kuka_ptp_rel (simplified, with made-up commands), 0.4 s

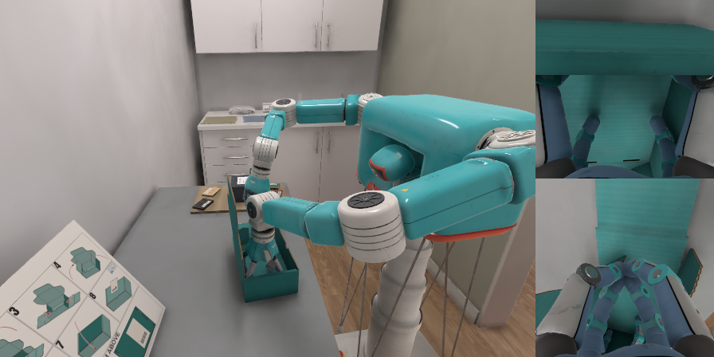R joints 79 45 -81 100 72 -74 -65, 498 -146 902, 23 2 -97, -74 65 -16, 0, tips 0 -7 123, 8 0 124, 0 6 124, -8 0 123. L joints 76 25 -84 75 -102 73 117, 505 75 823, 7 0 -100, 63 77 5, 85, tips 0 49 123, 49 0 123, 0 -49 123, -49 0 123. Torso joints 457. Base. Camera 579 678 1374, -15 -91 -40, -99 17 -1

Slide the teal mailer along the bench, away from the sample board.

R: PTP_REL {A1 0.04, A2 -0.07, A3 -0.01, A4 0.00, A5 -0.01, A6 -0.06, A7 0.07}
R: SET_thumb({thumb_x 0.0, thumb_y -1.3, thumb_z 0.5})
R: SET_index({index_x 0.9, index_y 0.0, index_z 0.3})
R: SET_middle({middle_x 0.0, middle_y 1.3, middle_z 0.5})
L: PTP_REL {A1 -0.02, A2 0.10, A3 0.00, A4 0.12, A5 -0.01, A6 -0.03, A7 0.02}
L: GRIP(85.0)
SET_base({forward -0.8, left -1.4, turn_left 1.39})
